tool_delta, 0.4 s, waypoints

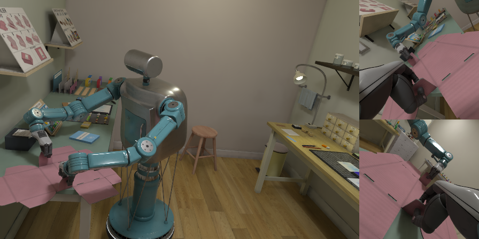R -533 731 1190, 13 98 -14, 67 -19 -72, 0, tips 17 33 108, 20 46 106, 6 45 66. L -379 731 1023, -14 98 14, 67 20 -71, 0, tips 18 -35 107, 20 -49 106, 6 -48 67. Base. Camera 1570, 5 34 94, 99 -16 0

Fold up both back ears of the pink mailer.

R502460492499498508501t503518487i504483485m500499498 L486457510501502508500t502480487i503514489m500501498 B500500500
